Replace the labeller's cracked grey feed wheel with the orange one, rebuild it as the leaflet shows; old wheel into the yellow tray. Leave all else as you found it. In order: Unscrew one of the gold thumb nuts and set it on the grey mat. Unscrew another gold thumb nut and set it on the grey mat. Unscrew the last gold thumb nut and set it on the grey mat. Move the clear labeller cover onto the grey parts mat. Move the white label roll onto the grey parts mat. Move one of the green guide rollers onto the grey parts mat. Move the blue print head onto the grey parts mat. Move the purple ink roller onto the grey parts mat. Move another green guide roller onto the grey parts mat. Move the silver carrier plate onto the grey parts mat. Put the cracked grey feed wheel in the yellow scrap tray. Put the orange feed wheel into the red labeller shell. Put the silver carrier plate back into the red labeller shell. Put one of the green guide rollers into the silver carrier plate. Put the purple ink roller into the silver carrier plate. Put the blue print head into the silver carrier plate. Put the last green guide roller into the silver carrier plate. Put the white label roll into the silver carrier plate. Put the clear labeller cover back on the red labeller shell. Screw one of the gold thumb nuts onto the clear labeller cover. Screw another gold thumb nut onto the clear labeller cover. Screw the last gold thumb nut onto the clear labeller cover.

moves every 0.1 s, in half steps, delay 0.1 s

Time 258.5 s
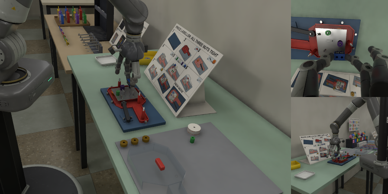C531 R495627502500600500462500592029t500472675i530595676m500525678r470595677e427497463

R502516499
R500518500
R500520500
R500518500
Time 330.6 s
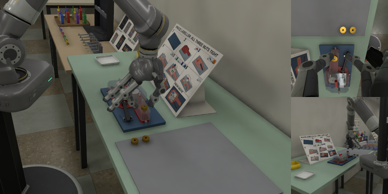C531 R508619442500600500415500447034t500470676i530624657m500528678r470625657e433506490

R490500459500396500500
R488500456500400500500
R490498456500402500500
R491498461502402499500
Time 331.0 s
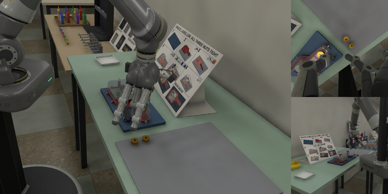C531 R506619432500600500479500402034t500470676i530624657m500528678r470625657e432501476

R491500465502404499500
R491502468499404498500
R494504473499406498500
R495508474500412500500
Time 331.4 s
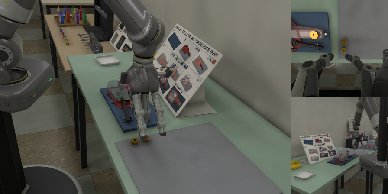C531 R504619425500600500552500415034t500470676i530624657m500528678r470625657e430499466

R495516474500422500500
R494530480500452500500
R496544486500482500500
R498550494500494500500
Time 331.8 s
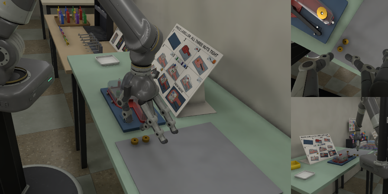C531 R503626421500600500581500441034t500470676i530624657m500528678r470625657e433501462

R499546498
R498526501
R500506500499502498500
hold
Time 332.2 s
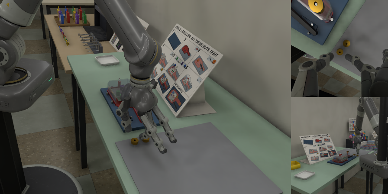C531 R503632421500600500581500442034t500470676i530624657m500528678r470625657e437502462

hold
R500518500
R501534502
R501536502
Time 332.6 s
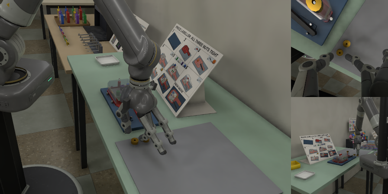C531 R503636421500600500581500442034t500470676i530624657m500528678r470625657e439504462

R500528500
R499516498
hold
hold
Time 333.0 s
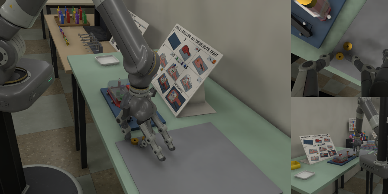C531 R503640420500600500581500441034t500470676i530624657m500528678r470625657e441505461

hold
Rt500504500m500496500
Rt500505500
Rt500505500m500496500
Rt500505500m500496500
Rt500505500m500496500
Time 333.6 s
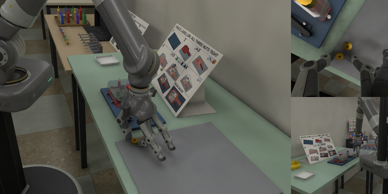C531 R503640421500600500581500441026t500474676i530624657m500524678r470625657e441505461

Rm500496500
Rt500501499m500498499
Rt500504498i500499502m500493497r500498502
Rt500508497i500496504m500487495r500493506
Rt500509497i500493506m500486495r500491508
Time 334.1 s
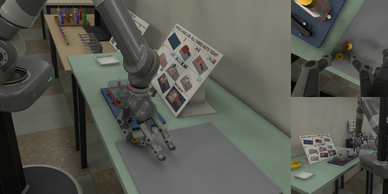C531 R503640421500600500581500441021t500477675i530625657m500521677r470624658e441505461

R500496500t500509497i500493506r500491507
R500478500i500492506r500492506
R500456500t500509497i500492506r500492506
R500436500i500492506r500492505
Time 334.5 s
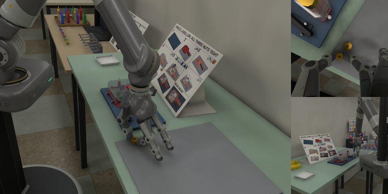C531 R503637421500600500581500442020t500477675i530616664m500520677r470614666e438503462

R498424501500498500500i500492505r500492505
R501432509501490502500i500492505r500496503
R500450519501478502500i500492505r500495503
R503472529498450501500i500492505
